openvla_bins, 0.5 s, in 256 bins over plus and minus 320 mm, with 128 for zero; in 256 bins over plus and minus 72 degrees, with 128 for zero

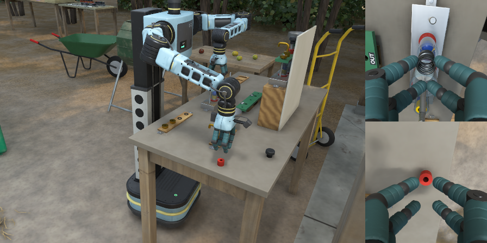R 146 90 1059, -2 89 46, -46 39 -79, 16, tips 18 -16 131, 19 16 131, -19 17 131, -19 -16 131. L 182 -227 1537, -2 89 46, -88 -23 41, 18, tips 19 17 130, 19 -17 131, -19 -6 127, -19 8 127. Base. Camera 1481, 3 -89 -46

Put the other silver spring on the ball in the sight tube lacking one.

128 131 130 128 128 128 38 128 128 128 128 128 128 128 128 128 128 128 128 128 129 129 128 128 128 7 128 128 128 128 128 128 128 128 128 128 128 128 128 128 128
